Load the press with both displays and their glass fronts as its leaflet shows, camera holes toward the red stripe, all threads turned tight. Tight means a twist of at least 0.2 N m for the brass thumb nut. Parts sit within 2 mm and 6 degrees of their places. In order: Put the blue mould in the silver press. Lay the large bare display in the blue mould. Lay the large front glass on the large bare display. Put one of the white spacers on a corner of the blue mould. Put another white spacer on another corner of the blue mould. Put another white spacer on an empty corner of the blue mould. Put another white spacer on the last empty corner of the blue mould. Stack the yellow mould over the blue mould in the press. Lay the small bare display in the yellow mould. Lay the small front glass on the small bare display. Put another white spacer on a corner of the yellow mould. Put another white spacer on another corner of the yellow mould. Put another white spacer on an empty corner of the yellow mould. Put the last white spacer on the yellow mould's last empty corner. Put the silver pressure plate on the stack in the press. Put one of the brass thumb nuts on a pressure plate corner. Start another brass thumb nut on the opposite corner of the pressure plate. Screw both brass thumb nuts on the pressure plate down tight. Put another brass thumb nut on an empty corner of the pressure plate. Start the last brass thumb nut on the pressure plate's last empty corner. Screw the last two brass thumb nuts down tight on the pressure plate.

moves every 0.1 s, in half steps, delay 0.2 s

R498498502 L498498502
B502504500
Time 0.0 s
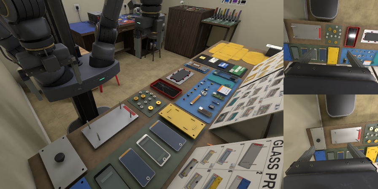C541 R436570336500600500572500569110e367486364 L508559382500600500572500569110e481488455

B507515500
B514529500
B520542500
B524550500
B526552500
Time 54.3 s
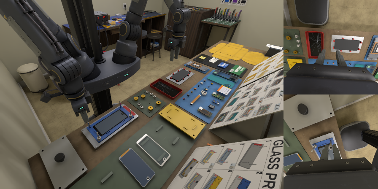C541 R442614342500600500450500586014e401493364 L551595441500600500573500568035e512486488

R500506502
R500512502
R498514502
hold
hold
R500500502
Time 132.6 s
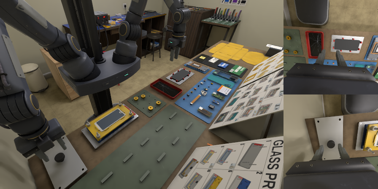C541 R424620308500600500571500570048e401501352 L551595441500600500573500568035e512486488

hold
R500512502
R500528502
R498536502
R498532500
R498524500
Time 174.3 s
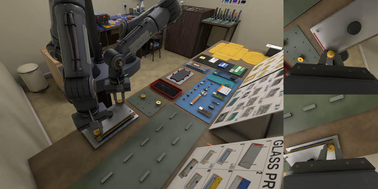C541 R456620328500600500416500446024e449497373 L474621373500600500401500483023e528526416

hold
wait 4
R498500502 L498498502
hold
hold
hold
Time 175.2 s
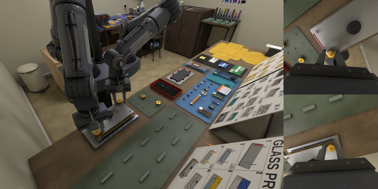C541 R456620328500600500416500446033e449497373 L474621373500600500401500483032e528526416

R500498502500452500500 L498498502500452500500e494494501
R500498502500402500500 L498500502500402500500
R498498500500376500500 L498498502500374500500
R498498502500376500500 L500498502500376500500
R500498502500374500500 L500498502500376500500e474472503
R500498502500374500500 L500500502500374500500
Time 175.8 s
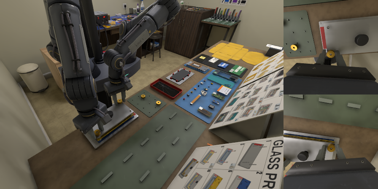C541 R456620328500600500456500410033e443496370 L474621373500600500424500434032e525522417

R500498502500376500500 L500498502500374500500
R498498502500378500500 L500498502500376500500
R500498502500376500500 L500498502500376500500e466474502
R500498502500374500500 L498500502500374500500
R500498502500374500500 L498498502500374500500
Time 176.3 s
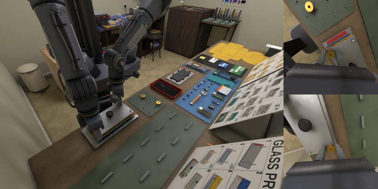C541 R456620328500600500561500421033e433496364 L474621373500600500525500403032e517514418

R498498502500374500500 L500498502500374500500
R498498504500376500500 L500498502500376500500
R500498502500376500500 L500498502500374500500e460480503
R500498502500378500500 L500498502500376500500
R500500502500376500500 L500500504500376500500
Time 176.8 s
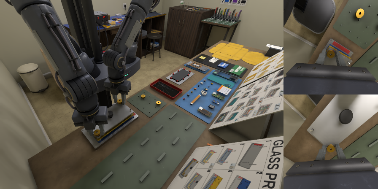C541 R456620328500600500598500521033e423497358 L474621373500600500598500480032e506507419

R500498504500374500500 L500500502500374500500
R500498504500378500500 L500498502500376500500
R500498502500378500500 L500498502498378500500
R500498502500378500500 L500498502498378500500
R500498502500392500500 L500498502500394500500
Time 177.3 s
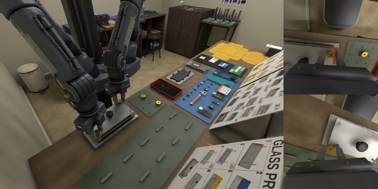C541 R456620328500600500526500596033e415499353 L474621373500600500562500579032e494503420

R500498502498416500482 L500498502500418500482e472498501
R500500502498454500500 L500498504500454500500
R500500504500484500500
hold
R498498504
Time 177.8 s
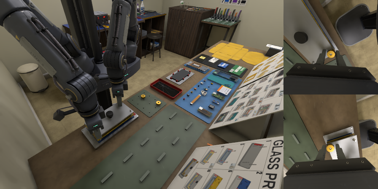C541 R456620328500600500447500585026e410502350 L474621373500600500484500599024e485501421

hold
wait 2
R498498504500550500500 L498500502500548500500
R498498504500598500500 L498500502500598500500
R498498504500624500500 L498500502500624500500
R498498504502628500500 L498500502500628500500
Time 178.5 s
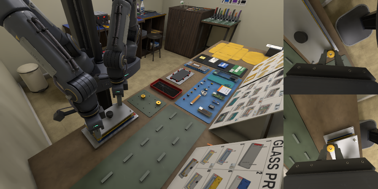C541 R456620328500600500456501590024e411501351 L474621373500600500495500600023e486501421

R499498506502626500500 L498500502500626500500
R499498506502626500500 L498500504500624500500
R499498506502628500500 L498500504500626500500
R499498506502630500500e528494515 L500500504500626500500e558526493
R499498506502626500500 L500500504502624500500
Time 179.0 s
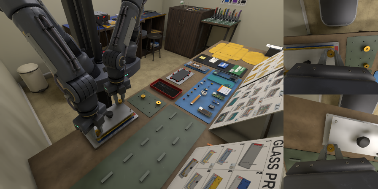C541 R456620328500600500569500573024e420498356 L474621373500600500592500539023e501505420

R499498506502630500500 L500500504502626500500
R499498506502628500500 L500500504500626500500
R499498506500628500500 L500500504500624500500
R501498506500628500500 L500500504500626500500
R501498506500626500500 L500500504500624500500
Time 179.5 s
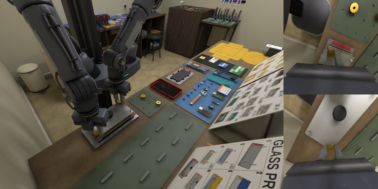C541 R456620328500600500598500482024e426496360 L474621373500600500583500444023e511510418

R501498506500628500500 L500500502500628500500e542536493
R501498506500628500500 L500500502500626500500
R501498506500628500500 L500500502500626500500
R501498506500628500500e541506522 L500500502500626500500
R501498506500628500500 L500500502500626500500
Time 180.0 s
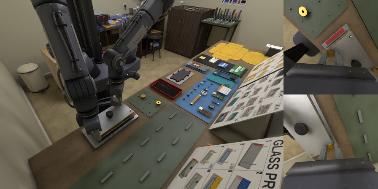C541 R456621328500600500528500404024e436496366 L474621373500600500487500401023e521517417

R501498506500626500500 L500500502500622498500
R501498506500610500500 L500500502500606498500e524532495
R500498504500586500510 L500500502500584500510
R500498504500548500509 L500500502500548500509
R500498504500520500500
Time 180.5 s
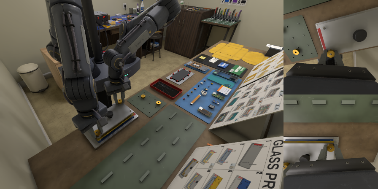C541 R456621328500600500429500430024e447497372 L474621373500600500407500463023e527525416

hold
hold
L498500502500500500500
L498498502
hold
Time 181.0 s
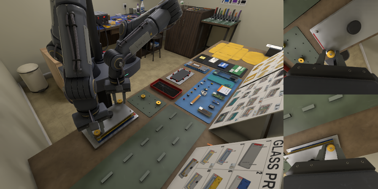C541 R456621328500600500416500446033e450498373 L474621373500600500401500484032e529527416

hold
R500500502500452500500 L500500502500450500500
R500500502500402500500 L500500502500402500500
R498498502500376498500 L498498502500376500500
R498496502500374500500 L498498502500374500500e478472504
R500498502500374500500 L500498502500372500500
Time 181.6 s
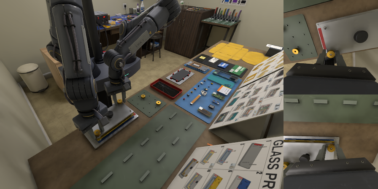C541 R456621328500600500446500416033e446497371 L474621373500600500417500444032e527525416

R502498502500376500500 L500498502500376500500
R500498502500374500500 L500498502500374500500
R498498502500374500500 L498498502500374500500
R498498502500378500500 L500498502500376500500
R500498502500376500500 L500498502500374500500e466474502
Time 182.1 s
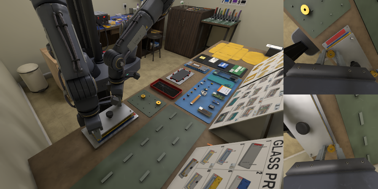C541 R456621328500600500561500421033e433496364 L474621373500600500525500403032e517515418

R500498502500374500500 L500498502500374500500
R500498502500376500500 L500498502500376500500
R500498502500376500500 L500500502500376500500
R500498502500376500500 L498500502500374500500
R500498502500376500500e463514476 L500498502500376500500e458482505
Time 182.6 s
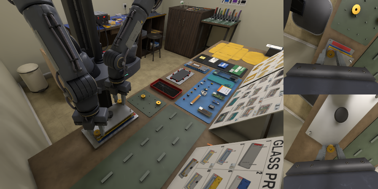C541 R456621328500600500598500520033e424497358 L474621373500600500598500480032e507508419

R498498502500376500500 L500498502500378500500
R498498502500374500500 L500498502500374500500
R500498504500376500500 L500498502500376500500
R500500504500376500500 L500498502500376500500
R500500502500378500500 L500498504500378500500
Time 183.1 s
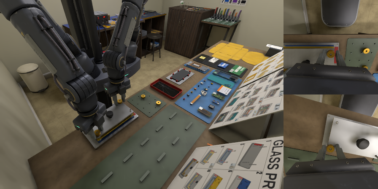C541 R456621328500600500536500593033e416499354 L474621373500600500570500571032e497504420

R500498502500396500500 L500498502498394500500
R500498502500418500482 L500500504500418500482e470496501
R500498504498452500500 L500500504500452500500
hold
R500498502500498500500
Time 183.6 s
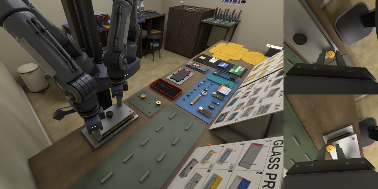C541 R456621328500600500449500586033e410502350 L474621373500600500487500599032e486501421

hold
R498498504
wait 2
R498498504500550500500 L498498502500550500500
R498498504500600500500 L498498502500600500500
R498498504500626500500 L498498502500626500500
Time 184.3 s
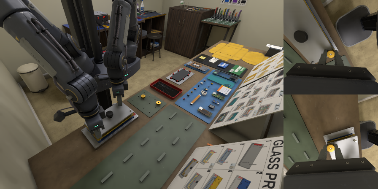C541 R456621328500600500446500584024e410502350 L474621373500600500484500599023e485501421

R498498504500628500500 L498498502500626500500e560514493
R499498506500626500500 L498498502500626500500
R499498506500626500500 L498498504500624500500
R499500506502628500500 L498498504500626500500
R499500506502628500500 L498498504500626500500
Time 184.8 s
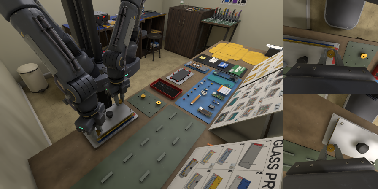C541 R456621328500600499540500591024e417499354 L474621373500600500574500568023e497504420

R499500506502626500500 L500498504500624500500
R499500506502628500500 L500498504502626500500
R499500506500628500500 L500498504502626500500
R499500506500626500500e532498518 L500498504500624500500e548534495
R501500508500626500500 L500498504500624500500
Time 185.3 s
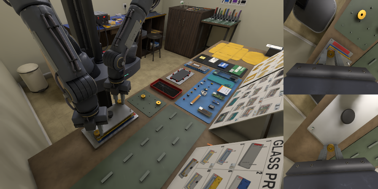C541 R456621328500600500600500503024e425497359 L474621373500600500593500463023e509509418

R501500508502626500500 L500498504500624500500
R501500506502628500500 L500498502500626500500
R501500506500630500500 L500498502500628500500
R501500506500628500500 L500498502500626500500
R501500506500628500500 L500498502500626500500e536538496
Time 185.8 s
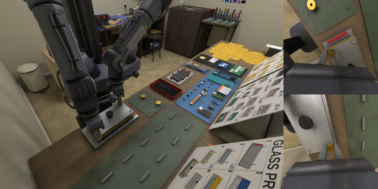C541 R456621328500600500548500412024e434496364 L474621373500600500509500400023e519516417

R501500506500628500500 L500498502500626500500
R501500506500624500500 L500498502500620500500
R501500506500612500500e541510522 L500498502500608500500
R500500504500588500500 L500498502500586500500
R502498504500552500500 L500500502500552500500
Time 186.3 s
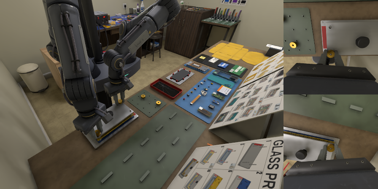C541 R456621328500600500436500423026e447497372 L474621373500600500411500454025e528526416

hold
hold
hold
R500498504500500500511 L500500504500500500510
hold
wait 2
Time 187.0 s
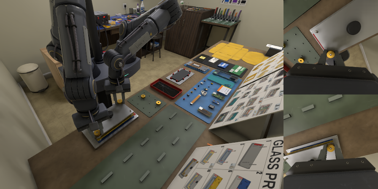C541 R456621328500600500416500446024e449498373 L474621373500600500401500483025e529527416

hold
hold
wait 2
R500490500 L498488502
R500478502 L498476502
R503464506500498500500e497486525 L502462504498498500500
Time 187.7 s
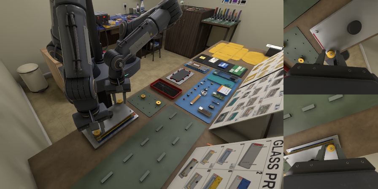C541 R456621328500600500416500446035e449498373 L474621373500600500401500483035e529527416

R505454509500494500500e498482538 L509454509498490500500
R512450521500482500500e493478543 L521448522500476500500
R522454536500468500500e483476544 L534448534500460500500
R534464554500450500500e479474545 L554456550500438500500
R544476569500436500500 L568468565500420500500
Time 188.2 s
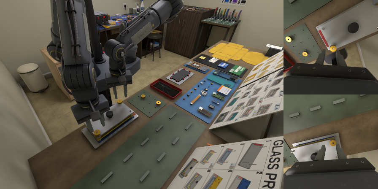C541 R458611331500600500421500439035e448494380 L477611375500600500404500472035e530521421

R556488586500420500500 L583476579500402500500
R563496595500410500500 L593482588502392500500e521444616
R568498603500404500500 L599484593502384500500
R568498605500402500500 L599484593500382500500
R567498607500400500500 L601482595500380500500
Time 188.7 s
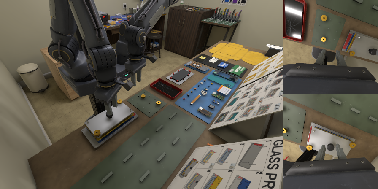C541 R472607350500600500474500403035e443488391 L497604394500600500453500412035e536507445

R566498605500402500500 L599482595500382500500
R568498603502402500500 L599484593502382500500
R566500599502406500500 L597484590502384500500
R563502595502408500500 L599484591500384500500
R556506588502418500500 L595484588500390500500
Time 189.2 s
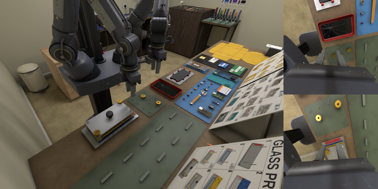C541 R490607377499600500558500419035e444488399 L523600417500600500554500416035e529494477

R544518571502434498500 L583486579500402500500
R534532554502448498500 L572486568502412500500
R522544536500466498500 L556488554502430500500
R512550521500480500500 L543492539502448500500
R503550508 L525494523500470500500
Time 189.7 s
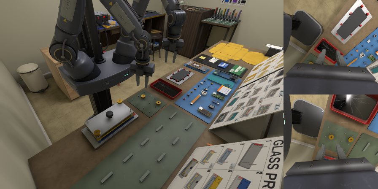C541 R503613397500600500595500470035e455493403 L547596438500600499600500496035e516488492

R500544502 L512496513500484498500
R498530498500500498500 L503498506
R498518498
hold
R496502500
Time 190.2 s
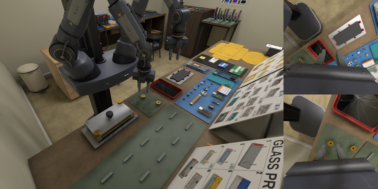C541 R504622398500600500597500474035e462498403 L551595442500600499599500511035e515488492

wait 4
R498498498 L496498498
hold
hold
hold
R496522498
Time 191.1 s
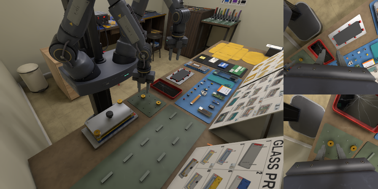C541 R504623397500600500596500474035e462498403 L551595442500600499599500511035e515488492

R496544496
R496550496 L498498498
R498536498
R498518500
hold
